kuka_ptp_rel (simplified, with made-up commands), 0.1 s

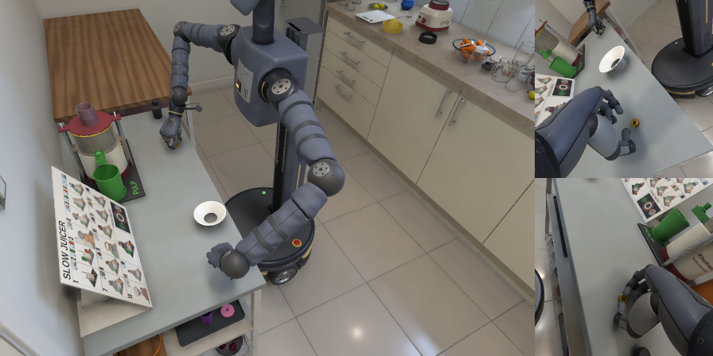R joints 66 70 -114 125 19 -26 47, 364 -206 737, 3 2 -100, 70 72 3, 5, tips 19 32 107, 18 59 109, 7 45 63, -10 42 57, -22 42 51. L joints 60 81 -90 77 135 -69 -113, 386 480 776, 1 -3 -100, -1 100 -4, 16, tips 17 -25 106, 17 -69 108, 6 -43 74, -10 -40 66, -22 -39 60. Torso joints 657. Base. Camera 560 1033 1718, -34 -63 -69, -90 44 4

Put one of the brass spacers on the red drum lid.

R: PTP_REL {A1 1.97, A2 0.19, A3 -1.55, A4 0.60, A5 0.41, A6 -0.12, A7 0.20}
R: GRIP(0.0)
L: GRIP(15.6)
